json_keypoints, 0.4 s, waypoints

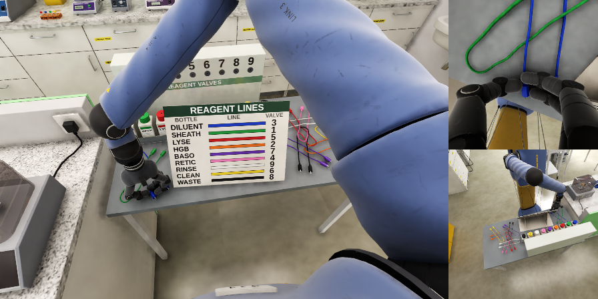R 566 145 808, 0 0 -100, 30 -95 0, 5, tips 0 -13 157, 15 5 159, -15 23 159. Base. Camera 132 -21 1508, 62 -16 -77, -25 -97 0
{"arm": {"points": [565.4, 144.4, 928.0, 561.8, 156.5, 808.1, 569.3, 133.1, 808.0], "thumb": [0.0, -13.3, 157.4], "index": [15.2, 5.0, 158.6], "middle": [-15.2, 22.5, 159.1]}, "base": [0.0, 0.0, 0.000]}

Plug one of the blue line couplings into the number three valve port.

{"arm": {"points": [565.0, 144.5, 948.1, 562.0, 154.9, 828.2, 568.4, 134.9, 828.1], "thumb": [0.0, -9.1, 158.8], "index": [15.2, 4.8, 159.8], "middle": [-15.2, 17.2, 160.0]}, "base": [-0.1, 0.2, 0.000]}
